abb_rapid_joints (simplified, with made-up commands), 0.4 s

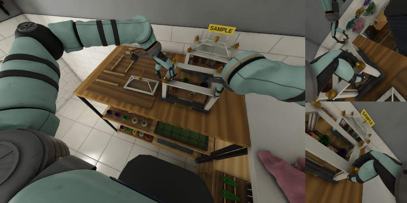R joints 87 52 -64 123 99 -127 143, 485 -106 150, 0 0 -100, 97 -25 0, 28, tips 13 19 105, 18 60 105, 4 59 105. L joints 97 64 -83 96 146 -66 -35, 504 116 149, 0 0 -100, 6 100 0, 35, tips 13 -16 104, 20 -63 105, 5 -63 105. Torso joints 205. Base. Head 20 47. Camera 156 28 494, 50 23 -83, 34 -94 -6
T_ROB_R: MoveAbsJ [86.6,51.9,-64.2,123.0,99.1,-126.6,143.1], v10, fine, tool0;
T_ROB_R: g_MoveTo 27.7;
T_ROB_R: Set_thumb [12.6,19.1,104.6];
T_ROB_R: Set_index [17.8,59.5,105.1];
T_ROB_R: Set_middle [3.6,59.3,105.1];
T_ROB_L: MoveAbsJ [96.6,64.2,-82.7,96.0,146.3,-66.1,-35.0], v10, fine, tool0;
T_ROB_L: g_MoveTo 34.9;
T_ROB_L: Set_thumb [12.5,-15.6,104.0];
T_ROB_L: Set_index [19.8,-62.7,104.6];
T_ROB_L: Set_middle [5.0,-63.4,105.1];
Set_torso [205.2];
Set_base [0.0,0.0,0.0];
Set_head [20.1,47.0];

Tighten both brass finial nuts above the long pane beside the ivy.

T_ROB_R: Set_thumb [12.3,18.7,104.7];
T_ROB_R: Set_index [17.8,59.4,105.1];
T_ROB_R: Set_middle [3.6,59.5,105.0];
T_ROB_L: MoveAbsJ [97.9,64.7,-82.2,96.0,147.5,-67.7,-33.8], v40, fine, tool0;
T_ROB_L: g_MoveTo 36.5;
T_ROB_L: Set_thumb [12.6,-14.7,104.0];
T_ROB_L: Set_index [20.1,-64.0,104.7];
T_ROB_L: Set_middle [4.9,-64.0,105.0];
Set_base [-0.1,0.0,0.0];
Set_head [20.0,47.0];
